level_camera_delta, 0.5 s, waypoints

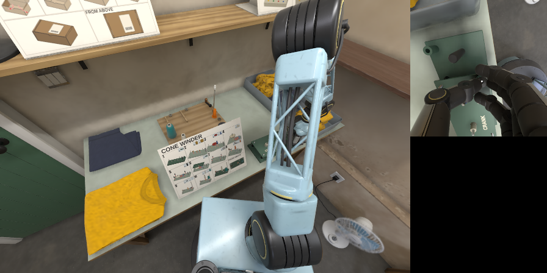R 504 734 516, 0 100 -1, 19 -1 -98, 8, tips 0 -6 170, 30 2 172, 0 26 179, -30 2 172. Base. Camera 1597, 0 81 59, 100 0 0

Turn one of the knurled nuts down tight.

R505507500499556500492t500517491i500497499m500471491r500496499 B500500500
